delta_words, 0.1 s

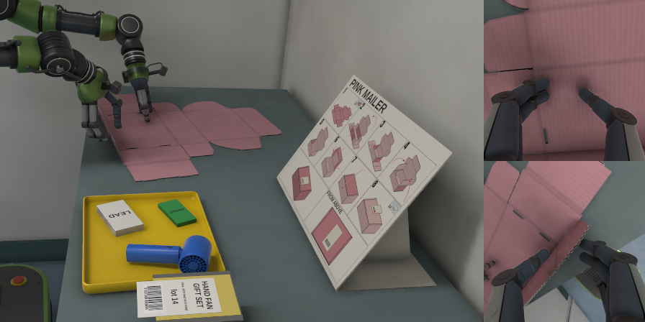R -277 513 1212, 29 95 9, -39 20 -90, 45, tips 0 -31 146, 12 31 147, -12 30 147. L -231 563 1478, 20 98 8, 21 4 -98, 44, tips 0 31 145, 12 -30 146, -12 -30 146. Base. Camera 584, 4 43 90, 100 -9 0

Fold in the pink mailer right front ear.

R right 34 away 14 tipaway 1 ccw 7 close 1t500500501i500500501m500500500 L left 2 down 12 near 1 tipaway 1 open 18t500514502i500500500m500493502 B500500500
